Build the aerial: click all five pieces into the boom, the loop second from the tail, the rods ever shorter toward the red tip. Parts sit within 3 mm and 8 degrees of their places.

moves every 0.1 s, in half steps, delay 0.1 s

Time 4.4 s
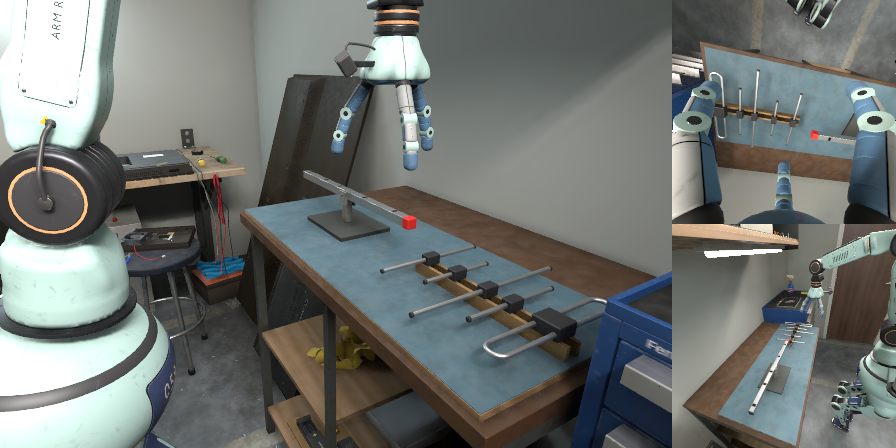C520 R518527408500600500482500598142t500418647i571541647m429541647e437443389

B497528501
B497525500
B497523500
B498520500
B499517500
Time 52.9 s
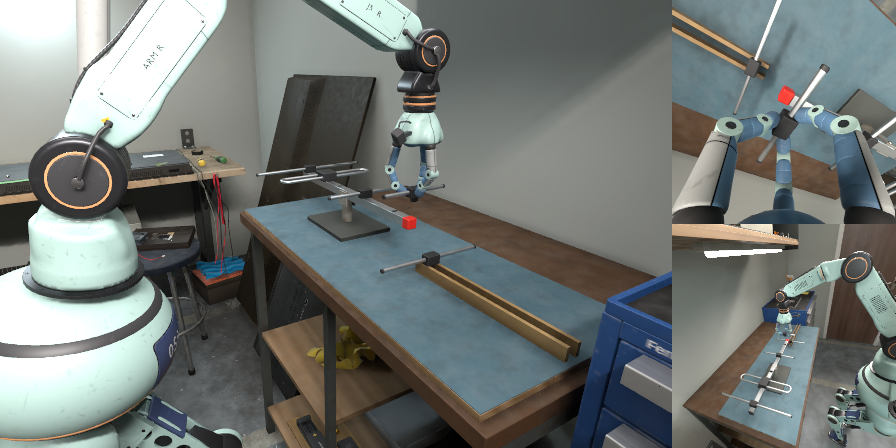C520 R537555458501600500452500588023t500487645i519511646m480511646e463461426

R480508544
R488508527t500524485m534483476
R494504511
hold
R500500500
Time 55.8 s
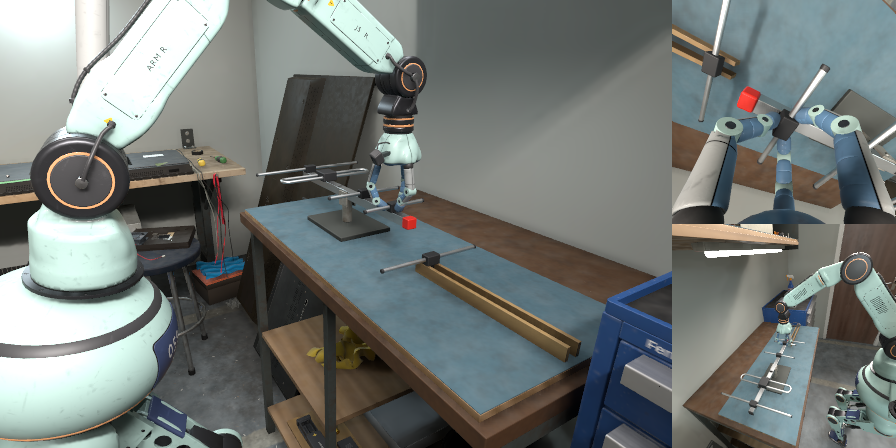C520 R530566464501600501453500588023t500487645i519511645m480512645e463462430

R500518500t500524485i468481477m532481478
R500510500
R500502500
R500498500
R500496500
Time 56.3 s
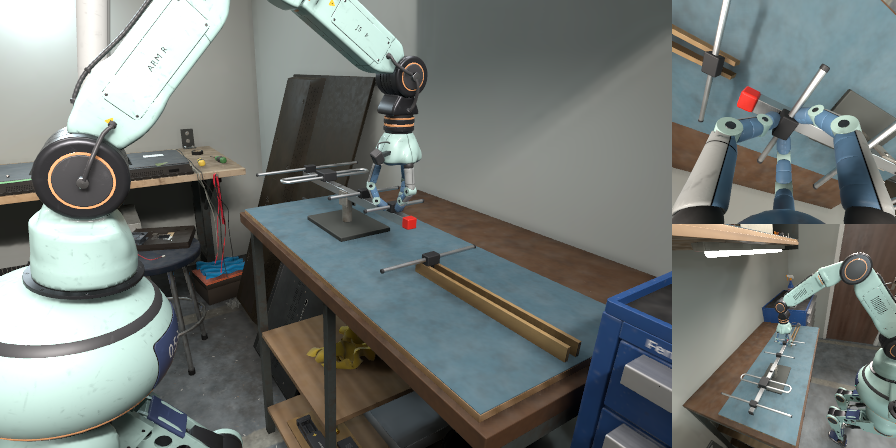C520 R530566464500600500453500588023t500487645i519511645m480511645e462462430

R500494500
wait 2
R500498500t500513493i482490491m518490491
R500500500t500501500i499500500m501500500
Rt500498500i502501500m498501500
Rt500496500i503502500m497502500
Rt500489500i505503500m495503500
Rt500487500i506504500m494504500
Rt500491500
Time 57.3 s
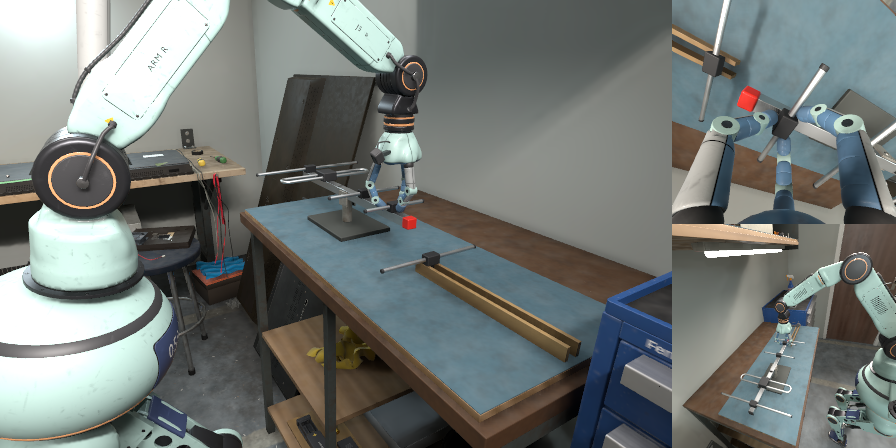C520 R530565464500600500453500588032t500481646i523513646m476513646e462462430

Rt500496500i500500501m501500500
R500498500t500499501
R500486500
R500470498t500495501i503501500m498501501
R508452485t500495500
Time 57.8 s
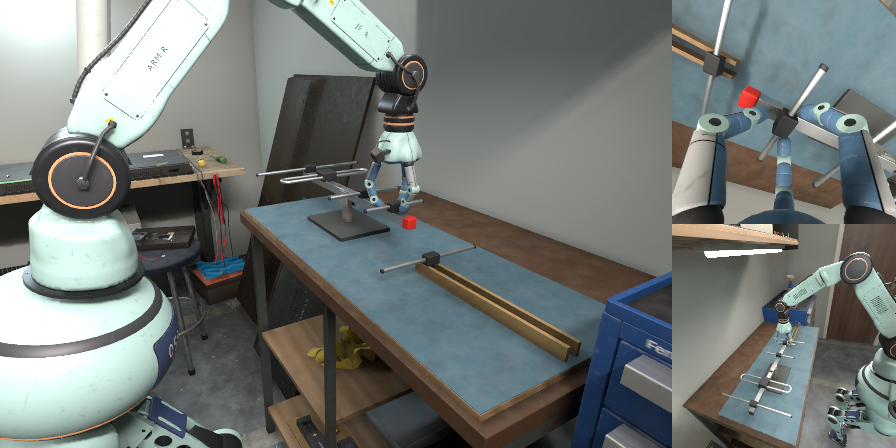C520 R530564464500600500453500588042t500472647i525515647m475515646e462461430

R519442466
R530458442500498500500m498501500
R543480423
R549496414
R546508418
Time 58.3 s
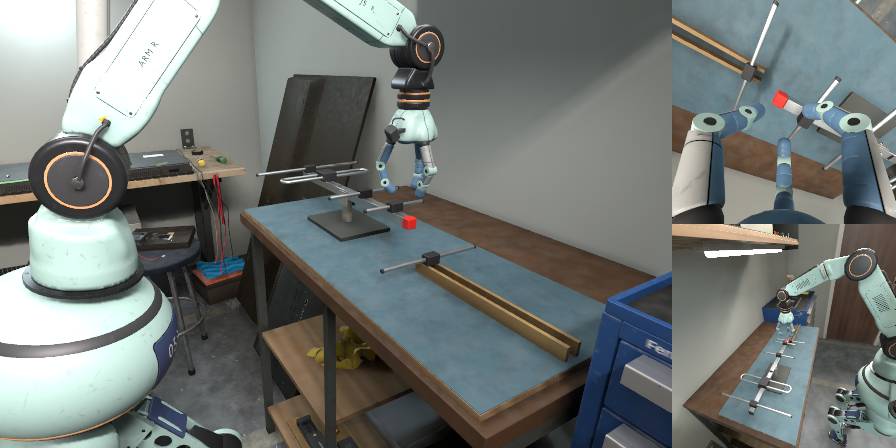C520 R536554453500600500452500588050t500467647i529516647m472517647e461459424

R536534434
R525560453
R514570476498498500500
R503564492
R498546500
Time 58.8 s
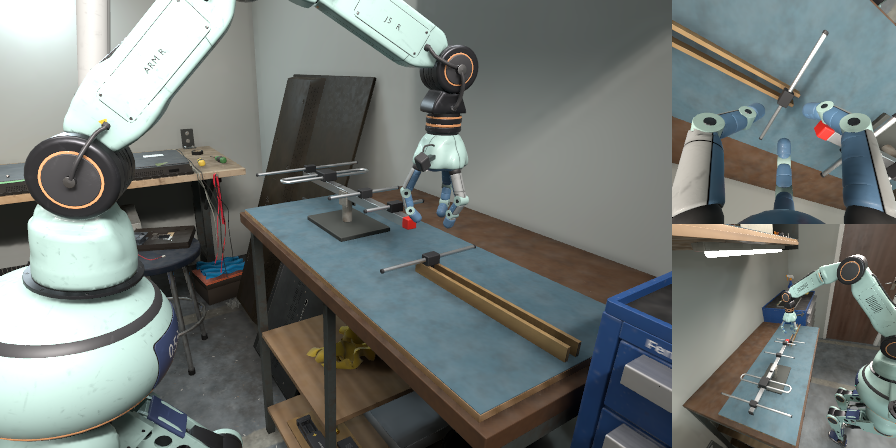C520 R545564437500600500452500588050t500467647i529516647m471517647e469465420

R498528500
R500514500
hold
R500500500
hold
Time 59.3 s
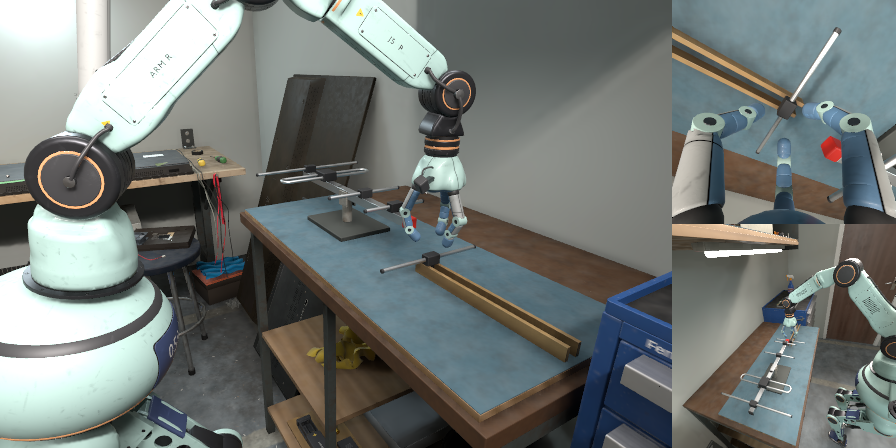C520 R545571437500600500451500587050t500467647i529516647m471517647e471467421

hold
hold
R500506502
R500516502
R500528500
R500538500500498500500
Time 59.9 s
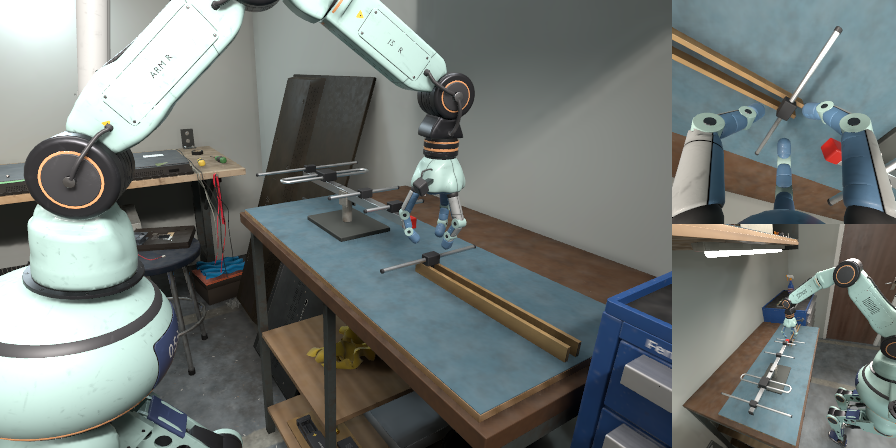C520 R545573437500600500451500587050t500467647i529516647m471517647e472468421

R500538500
R498534500t500505500i495498500m505497500
R498524500
R500514500t500505500i495498500
R502506500t500505500i495497500m505497500
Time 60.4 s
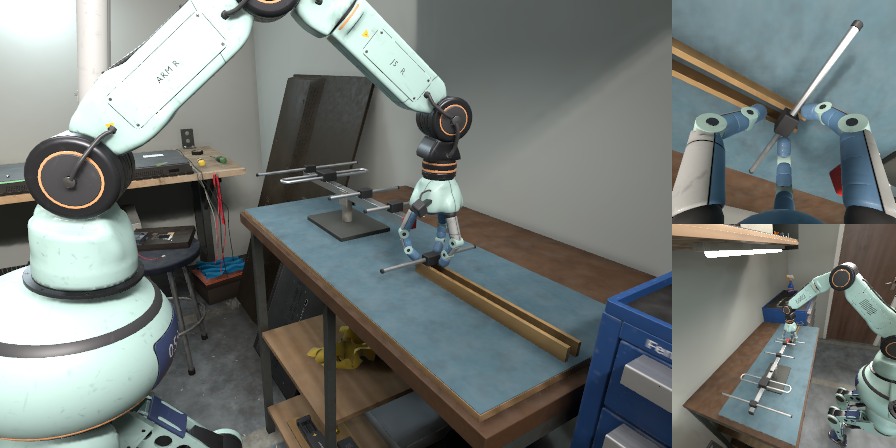C520 R545582437500600500451500587044t500470647i526515647m474515647e475471422

Rt500505500i495497500m505497500
Rt500505500i495497500m505497500
Rt500505500i498499500m502499500
Rt500505500i500500499m501500499
Rt500505500i500500499
